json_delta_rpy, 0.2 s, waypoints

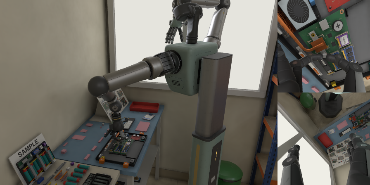R 291 -181 603, 0 0 -100, 0 100 0, 126, tips 0 -75 145, 23 74 147, 0 74 147, -23 74 147. L 303 352 25, -8 1 -100, -100 1 8, 5, tips 0 14 129, 23 -104 128, 0 -9 130, -23 -104 128. Base. Camera -660 1139 790, 66 -67 -34, -71 -71 0

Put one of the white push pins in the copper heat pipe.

{"right": {"position": {"x": 0.9, "y": 1.2, "z": 0.2}, "rotation": {"roll": -0.2, "pitch": 0.0, "yaw": 0.0}}, "left": {"position": {"x": 0.1, "y": 0.7, "z": -11.9}, "rotation": {"roll": -0.1, "pitch": -0.1, "yaw": -0.1}, "grip": 0.00, "thumb": {"thumb_x": 0.0, "thumb_y": -14.1, "thumb_z": -9.0}, "index": {"index_x": 0.0, "index_y": 0.3, "index_z": 0.4}, "middle": {"middle_x": 0.0, "middle_y": 22.9, "middle_z": -17.2}, "ring": {"ring_x": 0.0, "ring_y": 0.1, "ring_z": 0.1}}, "base": {"forward": 0.3, "left": -0.2, "turn_left": 0.0}}
